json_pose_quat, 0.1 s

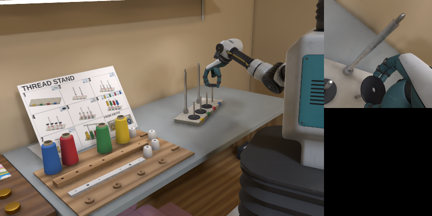R 531 -630 118, 0 0 -100, 97 -26 0, 49, tips 16 14 124, 24 79 125, 6 78 125, -10 43 56, -22 42 51. Base. Camera -22 739 523, 50 -79 -34, -85 -52 -5
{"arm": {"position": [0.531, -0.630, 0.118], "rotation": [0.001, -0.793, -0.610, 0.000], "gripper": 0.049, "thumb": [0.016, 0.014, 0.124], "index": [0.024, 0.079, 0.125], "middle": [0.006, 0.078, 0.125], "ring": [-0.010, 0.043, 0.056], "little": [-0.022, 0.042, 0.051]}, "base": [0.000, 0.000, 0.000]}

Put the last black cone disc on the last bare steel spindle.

{"arm": {"position": [0.531, -0.630, 0.115], "gripper": 0.034, "thumb": [0.016, 0.030, 0.122], "index": [0.023, 0.070, 0.124], "middle": [0.006, 0.071, 0.124], "ring": [-0.011, 0.043, 0.056]}}
